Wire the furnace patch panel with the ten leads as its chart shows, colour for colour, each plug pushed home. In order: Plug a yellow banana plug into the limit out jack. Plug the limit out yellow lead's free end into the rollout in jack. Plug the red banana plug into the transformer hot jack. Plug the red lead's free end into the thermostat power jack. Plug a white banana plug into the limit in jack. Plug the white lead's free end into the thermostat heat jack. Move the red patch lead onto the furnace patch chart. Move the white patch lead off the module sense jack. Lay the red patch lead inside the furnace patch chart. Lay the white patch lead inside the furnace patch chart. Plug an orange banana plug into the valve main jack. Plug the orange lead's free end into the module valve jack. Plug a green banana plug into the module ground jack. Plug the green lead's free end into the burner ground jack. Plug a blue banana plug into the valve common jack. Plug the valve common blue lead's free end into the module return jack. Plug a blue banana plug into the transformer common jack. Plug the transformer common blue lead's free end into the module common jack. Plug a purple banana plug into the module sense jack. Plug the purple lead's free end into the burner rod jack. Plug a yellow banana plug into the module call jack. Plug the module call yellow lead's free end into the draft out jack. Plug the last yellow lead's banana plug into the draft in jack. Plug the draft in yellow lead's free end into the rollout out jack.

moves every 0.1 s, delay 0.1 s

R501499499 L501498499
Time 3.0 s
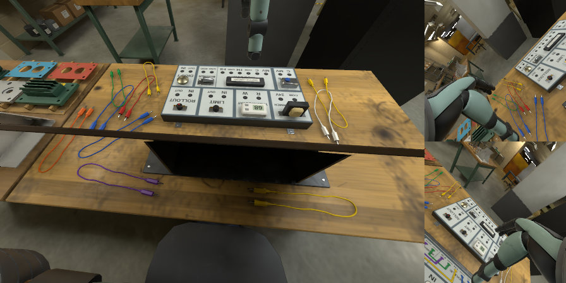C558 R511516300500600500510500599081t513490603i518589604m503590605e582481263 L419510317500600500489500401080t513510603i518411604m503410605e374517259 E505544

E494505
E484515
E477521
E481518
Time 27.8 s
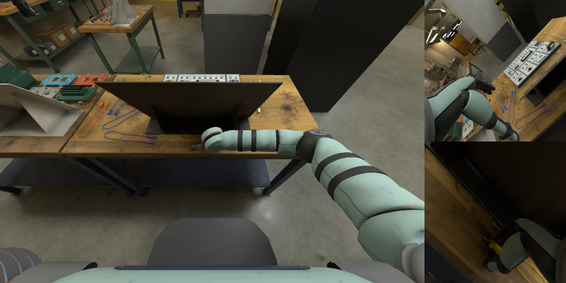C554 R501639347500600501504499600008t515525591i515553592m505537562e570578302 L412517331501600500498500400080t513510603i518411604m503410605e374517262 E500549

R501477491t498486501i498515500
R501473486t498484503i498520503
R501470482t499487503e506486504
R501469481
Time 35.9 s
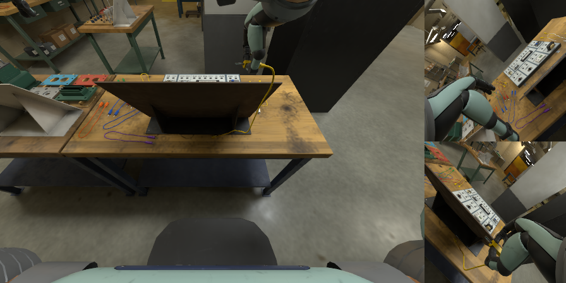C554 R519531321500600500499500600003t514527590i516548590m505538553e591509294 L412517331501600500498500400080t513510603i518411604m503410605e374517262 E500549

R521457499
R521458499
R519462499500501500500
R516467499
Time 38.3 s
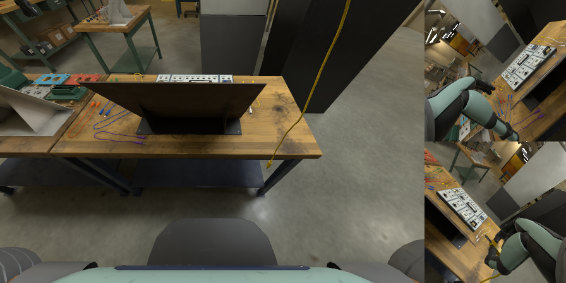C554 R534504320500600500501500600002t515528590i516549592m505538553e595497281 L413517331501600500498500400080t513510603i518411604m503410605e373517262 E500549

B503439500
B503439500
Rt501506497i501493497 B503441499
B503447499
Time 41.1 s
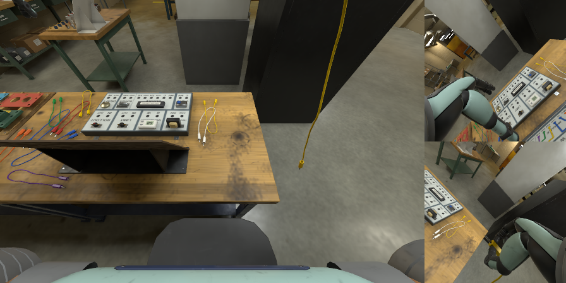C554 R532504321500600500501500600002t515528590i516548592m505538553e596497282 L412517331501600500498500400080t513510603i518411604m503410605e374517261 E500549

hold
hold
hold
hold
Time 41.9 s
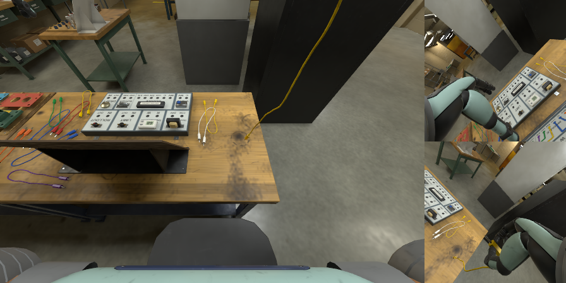C554 R532504320500600500501500600002t515528590i516548592m505538553e596497282 L412517331500600500498500400080t513510603i518411604m503410605e374517262 E500549

hold
hold
hold
hold
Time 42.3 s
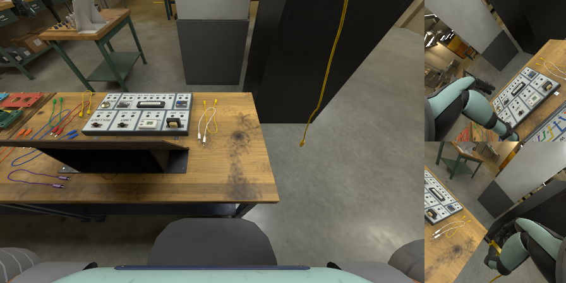C554 R532504320500600500501500600002t515528590i516548592m505538553e596497282 L412517331500600500498500400080t513510603i518411604m503410605e374517262 E500549

hold
Rt500506497i501493496
hold
R501502500
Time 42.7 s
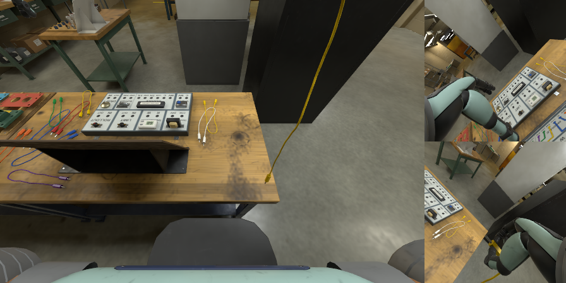C554 R532504320500600500501500600003t515528590i516548591m505538553e596497282 L412517331500600500498500400080t513510603i518411604m503410605e374517262 E500549

R501506501
R502510502
R502515503
R501520504
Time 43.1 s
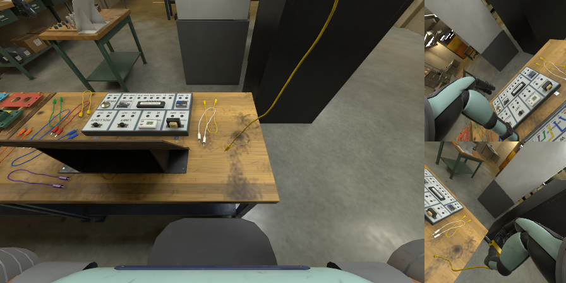C554 R533508322500600500501500600003t515527590i516548591m505538553e597498283 L412517331501600500498500400080t513510603i518411604m503410605e374517262 E500549

R501525505
R502529507
R501533509e506524512
R501537511e504529515
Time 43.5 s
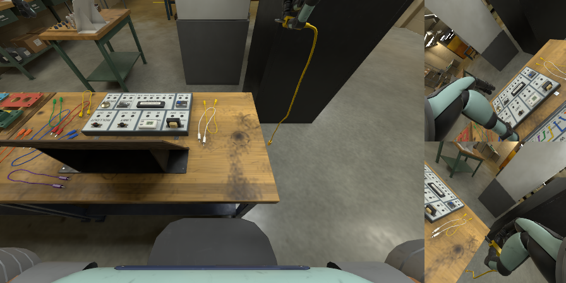C554 R533521325500600500501500600003t514527590i516548591m505538553e599505286 L412517331501600500498500400080t513510603i518411604m503410605e374517262 E500549

R501541514
R501543516
R501543516
R501543517e501536512 Le500501501
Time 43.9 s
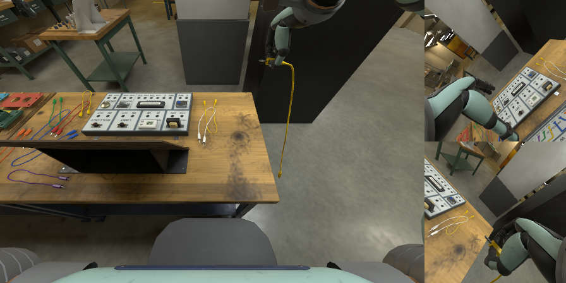C554 R533540332500600500501500600003t514527590i516548591m505538553e602518291 L412517331500600500498500400080t513510603i518411604m503410605e374517262 E500549

R501542519e500538511
R501541521e499537509
R501541523501501500500e497537508
R501541523e495538507
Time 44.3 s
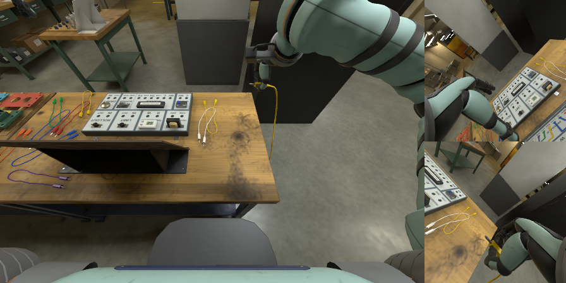C554 R533559341500600499501501600003t514527590i516548591m505538553e602534296 L412517331500600500498500400080t513510603i518411604m503410605e374517262 E500549

R501540523
R501540523
R501541522
R501542521
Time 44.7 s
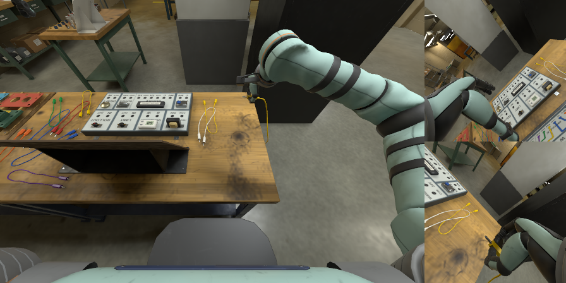C554 R533578352500600499502501600003t514527590i516547591m505538553e600549298 L412517331500600500498500400080t513510603i518411604m503410605e374517261 E500549

R501542520
R501542519
R501542519
R501543518
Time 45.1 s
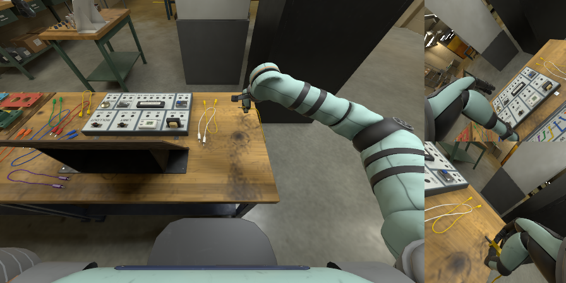C554 R534598361500600499502501600003t514527590i516547591m505538553e596562298 L412517331500600500498500400080t513510603i518411604m503410605e374517261 E500549

R501543516
R501541514
R502538512
R502535510
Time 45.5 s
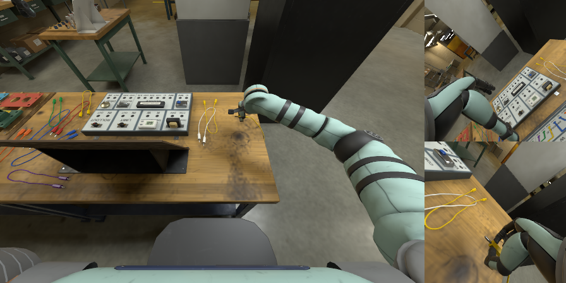C554 R534617369500600499502501600003t514527590i516547591m505538553e591573297 L412517331500600500498500400080t513510603i518411604m503410605e374517261 E500549

R501533508
R501529507
R501523506
R501519504
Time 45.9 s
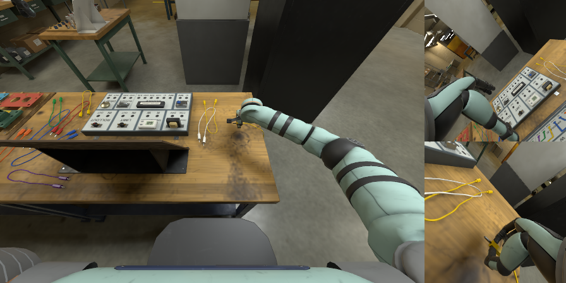C554 R534632373500600500502500600003t514527590i516547591m505538553e587579296 L412517331500600500498500400080t513510603i518411604m503410605e374517261 E500549

R501515502
R500510501
R501506500
R501503499
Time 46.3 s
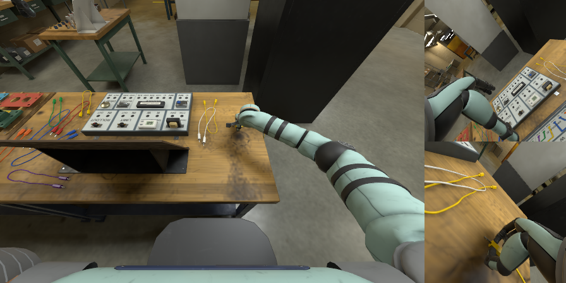C554 R534639374500600500502500600003t514527590i516547591m505538553e584582296 L412517331500600500498500400080t513510603i518411604m503410605e374517261 E500549

R501502499
R501501499
hold
hold
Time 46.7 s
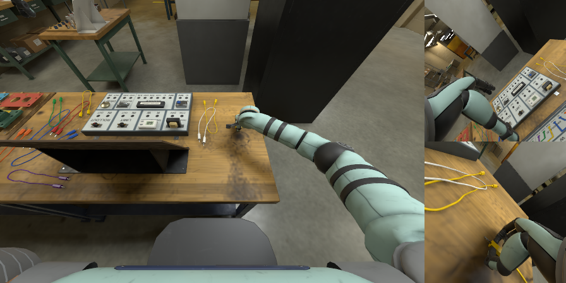C554 R534640374500600500502500600003t514527590i516547591m505538553e583583295 L412517331500600500498500400080t513510603i518411604m503410605e374517261 E500549

hold
hold
hold
hold
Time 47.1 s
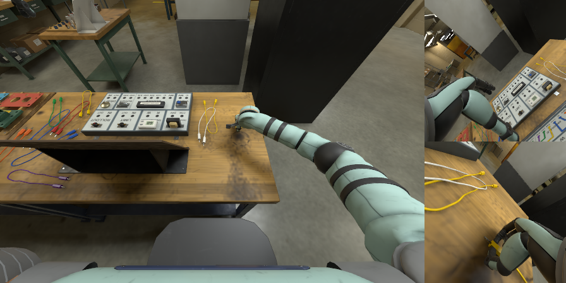C554 R534640374500600500502500600003t514527590i516547591m505538553e583583295 L412517331500600500498500400080t513510603i518411604m503410605e374517261 E500549

R500498500
hold
R501498499
hold
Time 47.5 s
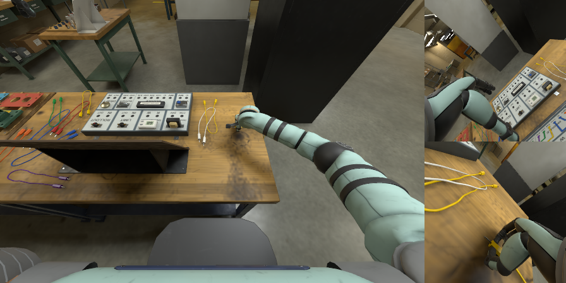C554 R534640374500600500502500600003t514527590i516547591m505538553e583583296 L412517331500600500498500400080t513510603i518411604m503410605e374517261 E500549

hold
hold
Rt500504499i500497499
Rt500501500i500499500
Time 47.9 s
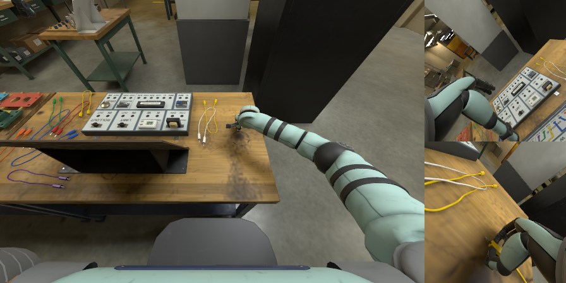C554 R534640374500600500502500600003t514527590i516547591m505538553e583583296 L412517331500600500498500400080t513510603i518411604m503410605e374517261 E500549

Rt500499500i500501500
Rt500498499i500502499
Rt500498499i500502499
Rt500497500i500503500
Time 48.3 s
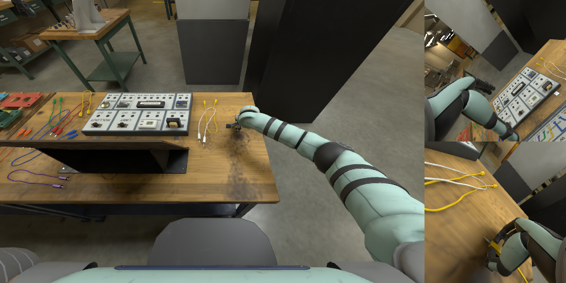C554 R534640374500600500502500600006t514525590i515549591m505538553e583583296 L412517331500600500498500400080t513510603i518411604m503410605e374517261 E500549

Rt500493501i499509500m500499503
Ri499509501m500499506
Rt500497500m500499507
Rm500500505
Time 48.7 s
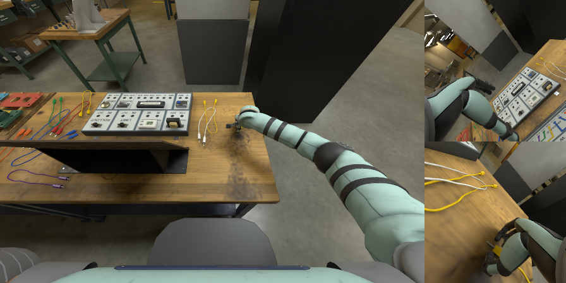C554 R534640374500600500502500600016t514519591i515558591m505536557e583583296 L412517331500600500498500400080t513510603i518411604m503410605e374517261 E500549

R501497499m500500504
R501495499m500500503
R501492499
R501486498500499500500
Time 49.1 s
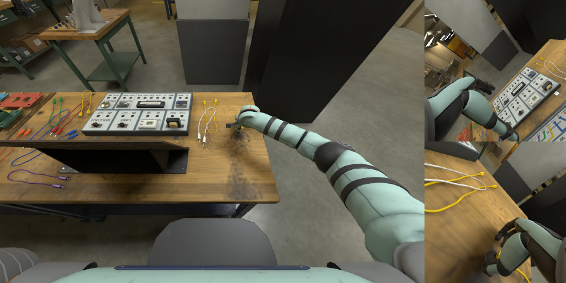C554 R534639374500600500502500600016t514519591i514559591m505536562e584583296 L412517331500600500498500400080t513510603i518411604m503410605e374517261 E500549

R501479497t499495500i499505500
R501472495t499494500i499506500
R500466492e510485503
R501460489e512482504
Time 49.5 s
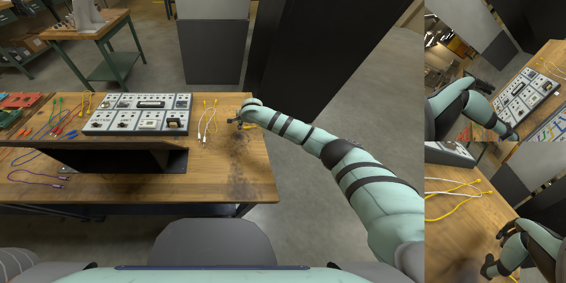C554 R534629373500600500501500600023t513515591i514564592m505536562e586580296 L412517331501600500498500400080t513510603i518411604m503410605e374517261 E500549

R500456486
R500454485
R500452484
R500452483
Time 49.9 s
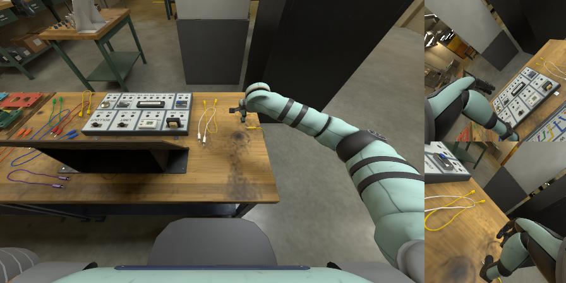C554 R534610367500600501501499600025t513513591i513565591m505536562e592572297 L412516331501600500498500400080t513510603i518411604m503410605e374517261 E500549

R501453482
R501454480
R500455478
R500456475
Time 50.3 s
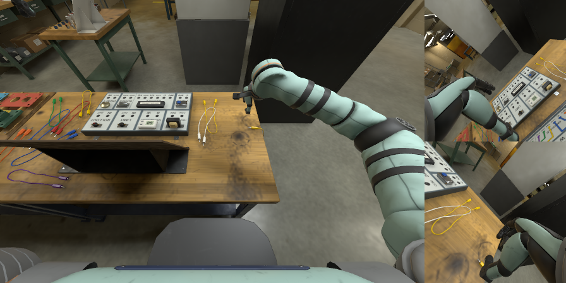C554 R534590359500600501501499600025t513513591i513565591m505536562e597562298 L412516331501600500498500400080t513510603i518411604m503410605e374517261 E500549

R501456473
R501457472
R500457472
R500457471
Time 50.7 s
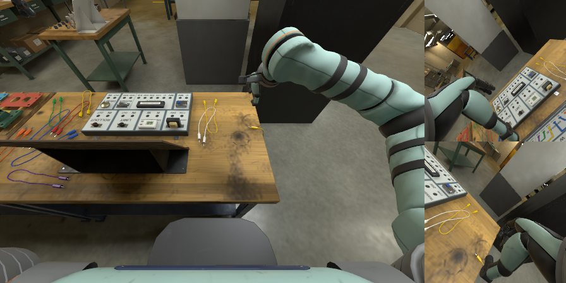C554 R534571347500600501501499600025t513513591i513565591m505536562e601549297 L412516331500600500498500400080t513510603i518411604m503410605e374517262 E500549

R501457471
R501457472
R500460473
R500464475
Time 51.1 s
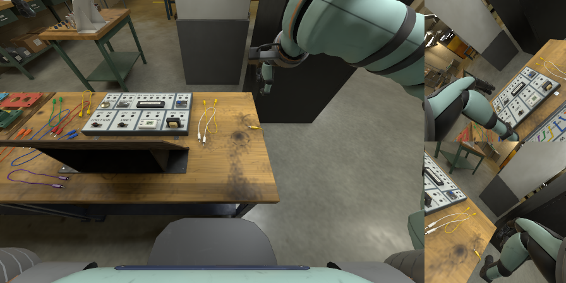C554 R533553335500600501501499600025t513513591i513565591m505536562e603532295 L412516331500600500498500400080t513510603i518411604m503410605e374517262 E500549

R501471480
R501480487
R501488493
hold
